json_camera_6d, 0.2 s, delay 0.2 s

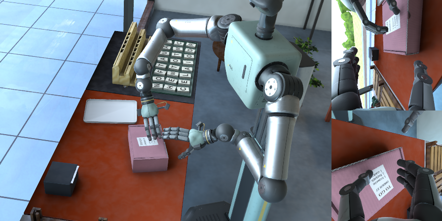R -48 111 1872, 22 97 6, -6 7 -100, 56, tips 0 -42 146, 23 32 147, 0 32 146, -23 32 147. L 35 148 1761, -88 25 40, 45 72 53, 126, tips 0 76 145, 23 -74 147, 0 -74 147, -23 -74 147. Base. Camera 1344, 8 -79 -60
{"right": {"position": [-0.048, 0.111, 1.872], "rotation": [0.975, -0.212, -0.069, -0.055, 0.071, -0.996], "gripper": 0.056, "thumb": [0.000, -0.042, 0.146], "index": [0.023, 0.032, 0.147], "middle": [0.000, 0.032, 0.146], "ring": [-0.023, 0.032, 0.147]}, "left": {"position": [0.035, 0.148, 1.761], "rotation": [0.157, -0.650, 0.744, 0.446, 0.719, 0.533], "gripper": 0.126, "thumb": [0.000, 0.076, 0.145], "index": [0.023, -0.074, 0.147], "middle": [0.000, -0.074, 0.147], "ring": [-0.023, -0.074, 0.147]}, "base": [0.000, 0.000, 0.000]}

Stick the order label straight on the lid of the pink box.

{"right": {"position": [-0.050, 0.022, 1.903], "rotation": [0.975, -0.212, -0.068, -0.055, 0.069, -0.996], "gripper": 0.084, "thumb": [0.000, -0.053, 0.145], "index": [0.023, 0.051, 0.147], "middle": [0.000, 0.051, 0.146], "ring": [-0.023, 0.051, 0.147]}, "left": {"position": [0.035, 0.148, 1.762], "rotation": [0.157, -0.649, 0.744, 0.446, 0.719, 0.533], "gripper": 0.126, "thumb": [0.000, 0.076, 0.145], "index": [0.023, -0.074, 0.147], "middle": [0.000, -0.074, 0.147], "ring": [-0.023, -0.073, 0.147]}, "base": [0.000, 0.000, 0.000]}
